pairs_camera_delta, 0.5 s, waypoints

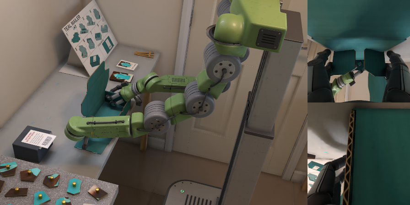R -210 -22 1823, -81 27 52, -28 60 -75, 4, tips 19 -11 144, 18 9 143, -18 8 143, -18 -12 144. L -239 110 1654, 20 5 98, -95 -25 21, 126, tips 18 76 145, 18 -76 145, -18 -75 146, -18 76 146. Base. Camera 1135, 7 -79 -61

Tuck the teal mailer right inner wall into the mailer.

R: position x=+2 y=+23 z=+19 rotation rx=-2.1 ry=-0.1 rz=+2.9 grip=+4 thumb thumb_x=+0 thumb_y=-3 thumb_z=+0 index index_x=+0 index_y=+2 index_z=+0 middle middle_x=+0 middle_y=+3 middle_z=+0 ring ring_x=+0 ring_y=-3 ring_z=+0 | L: position x=-2 y=+0 z=+1 rotation rx=-0.6 ry=+0.0 rz=+0.1 thumb thumb_x=+0 thumb_y=+0 thumb_z=+0 index index_x=+0 index_y=+0 index_z=+0 middle middle_x=+0 middle_y=+4 middle_z=+2 ring ring_x=+0 ring_y=-4 ring_z=+1 | base forward=+0 left=+0 turn_left=+0.0
